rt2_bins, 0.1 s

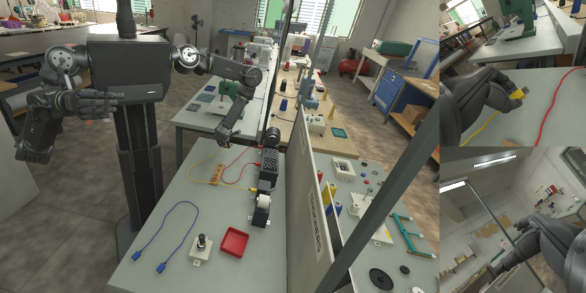R 466 -78 594, 21 98 2, 92 -20 33, 81, tips 13 -10 103, 18 89 104, 3 90 105, -11 90 102, -24 88 86. L 49 468 96, 0 40 -92, 100 -8 -4, 14, tips 13 -26 104, 17 -52 105, 3 -52 106, -10 -46 103, -24 -47 92. Base. Camera 1001 -85 798, -74 39 -54, 42 90 8

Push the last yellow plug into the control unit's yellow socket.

0 128 128 128 128 128 128 0 128 128 128 128 128 128 128 128 128 128 128 128 128 128 128 146 124 125 125 129 112 255 128 128 128 128 128 128 128 128 128 128 128 128 128 128 128 128 128 128
